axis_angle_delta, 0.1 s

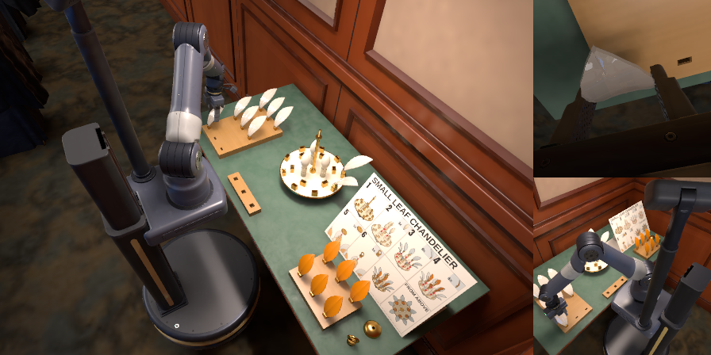R 317 408 67, -14 0 -99, -1 -100 0, 55. Base. Camera -55 -752 1096, 31 55 -78, 88 -48 1

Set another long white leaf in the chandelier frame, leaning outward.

position: 0.0 0.0 0.8; gripper: 3.0
base: 0.0 0.0 0.0
